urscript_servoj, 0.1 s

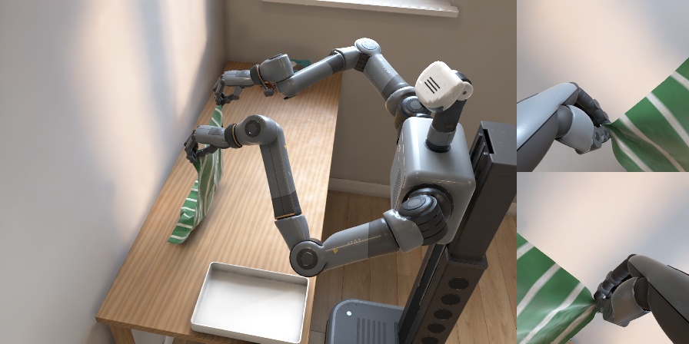R joints 88 79 -76 112 48 -53 68, 691 -188 381, 44 0 -90, 89 9 44, 0, tips 18 45 121, 24 57 125, 6 55 125, -13 49 121. L joints 58 27 -26 102 15 -87 39, 691 89 380, 44 1 -90, -89 8 -44, 0, tips 16 -45 121, 24 -54 124, 6 -55 123, -13 -51 121. Torso joints 675. Base. Camera 338 1048 1208, 14 -74 -66, -98 -19 1
servoj([1.5410, 1.3729, -1.3266, 1.9613, 0.8336, -0.9253, 1.1806]) # right
rq_move(255) # right
set_thumb([0.018, 0.045, 0.121]) # right
set_index([0.024, 0.057, 0.125]) # right
set_middle([0.006, 0.055, 0.125]) # right
set_ring([-0.013, 0.049, 0.121]) # right
servoj([1.0086, 0.4774, -0.4593, 1.7867, 0.2561, -1.5173, 0.6805]) # left
rq_move(255) # left
set_thumb([0.016, -0.045, 0.121]) # left
set_index([0.024, -0.054, 0.124]) # left
set_middle([0.006, -0.055, 0.123]) # left
set_ring([-0.013, -0.051, 0.121]) # left
set_torso([0.675])
set_base([0.000, 0.000, 0.0000])

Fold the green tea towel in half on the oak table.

servoj([1.5239, 1.4097, -1.3223, 2.0235, 0.8549, -0.9435, 1.1920]) # right
set_thumb([0.022, 0.071, 0.106]) # right
set_index([0.022, 0.034, 0.115]) # right
set_middle([0.006, 0.044, 0.120]) # right
set_ring([-0.013, 0.048, 0.121]) # right
servoj([0.9740, 0.4748, -0.4581, 1.8434, 0.2646, -1.5728, 0.6874]) # left
set_thumb([0.022, -0.072, 0.106]) # left
set_index([0.023, -0.036, 0.115]) # left
set_middle([0.006, -0.047, 0.119]) # left
set_base([0.000, 0.000, -0.0003])
